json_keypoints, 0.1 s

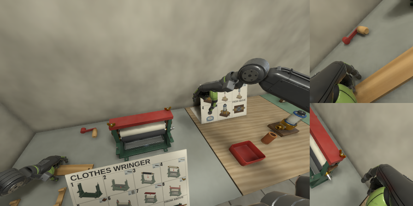R 435 -337 336, 1 1 -100, 91 42 1, 47, tips 15 4 125, 15 89 125, 7 43 74, -10 40 66, -21 39 60. L 450 411 15, 0 -1 -100, -98 21 0, 48, tips 15 -4 124, 15 -90 125, 7 -43 74, -10 -40 66, -21 -39 60. Base. Head -14 40. Camera 105 -21 671, 75 -19 -64, -25 -97 0
{"right": {"points": [434.4, -338.4, 455.8, 404.6, -351.5, 335.5, 465.6, -323.3, 336.1], "thumb": [15.1, 3.8, 124.7], "index": [15.2, 89.0, 125.4], "middle": [6.6, 43.1, 73.7], "ring": [-10.0, 40.3, 65.9], "little": [-21.5, 39.4, 59.7]}, "left": {"points": [449.7, 411.6, 135.1, 416.4, 418.1, 15.0, 482.9, 403.6, 15.1], "thumb": [15.4, -3.7, 124.4], "index": [15.2, -90.1, 125.2], "middle": [6.6, -43.5, 73.8], "ring": [-9.9, -40.0, 65.9], "little": [-21.5, -38.8, 60.0]}, "base": [0.0, 0.0, 0.000], "head": [-0.250, 0.690]}

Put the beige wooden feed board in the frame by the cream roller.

{"right": {"points": [434.2, -338.8, 455.8, 404.6, -351.6, 335.5, 465.1, -323.6, 336.2], "thumb": [15.1, 3.9, 124.7], "index": [15.2, 89.1, 125.3], "middle": [6.6, 43.1, 73.6], "ring": [-10.0, 40.4, 65.7], "little": [-21.3, 39.4, 59.7]}, "left": {"points": [449.8, 410.6, 131.5, 416.7, 417.3, 11.5, 483.1, 402.7, 11.6], "thumb": [15.4, -4.3, 124.3], "index": [15.3, -89.8, 125.2], "middle": [6.5, -43.6, 73.1], "ring": [-10.0, -39.9, 65.9], "little": [-21.0, -38.8, 59.5]}, "base": [0.2, 0.0, 0.000]}
